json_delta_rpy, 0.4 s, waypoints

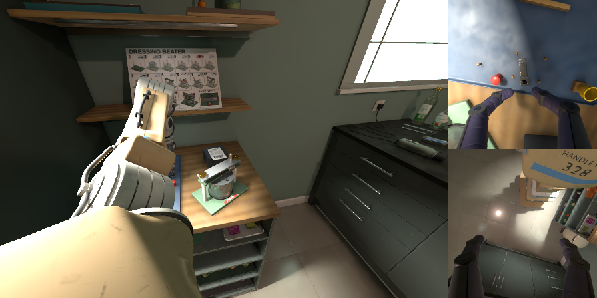R 256 -202 425, 0 0 -100, 0 100 0, 126, tips 0 -74 146, 0 74 147. L 150 765 70, 0 -1 -100, 6 100 -1, 30, tips 0 24 146, 0 -23 146. Base. Head 61 31. Camera 61 82 567, 42 75 -52, 87 -49 0

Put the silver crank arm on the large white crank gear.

{"right": {"position": {"x": 0.6, "y": -0.6, "z": -0.3}, "rotation": {"roll": -0.1, "pitch": 0.0, "yaw": 0.0}, "index": {"index_x": 0.0, "index_y": -0.1, "index_z": 0.0}}, "left": {"position": {"x": -1.7, "y": 6.3, "z": -11.7}, "rotation": {"roll": 0.6, "pitch": 0.2, "yaw": 3.5}, "thumb": {"thumb_x": 0.0, "thumb_y": 0.2, "thumb_z": 0.1}, "index": {"index_x": 0.0, "index_y": -0.3, "index_z": 0.1}}, "head": {"pan": 0.0, "tilt": -0.2}}
